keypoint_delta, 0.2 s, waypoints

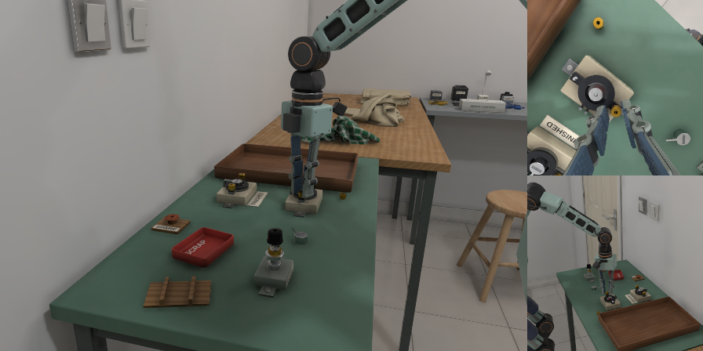R 89 326 848, -1 100 0, 62 0 -78, 23. Camera 388, 0 34 94, 100 -1 0

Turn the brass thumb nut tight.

R501501501487499481512499513
